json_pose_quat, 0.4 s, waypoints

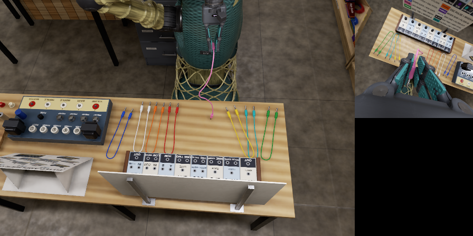R 496 33 1342, 43 4 -90, 10 -100 0, 12. Base. Camera 1233 19 2160, -46 -10 -88, -8 99 -7
{"arm": {"position": [0.496, 0.033, 1.342], "rotation": [0.008, -0.974, -0.047, -0.223], "gripper": 0.012}, "base": [0.000, 0.000, 0.000]}

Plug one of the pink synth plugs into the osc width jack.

{"arm": {"position": [0.499, 0.034, 1.336], "rotation": [0.009, -0.973, -0.047, -0.225], "gripper": 0.000}}
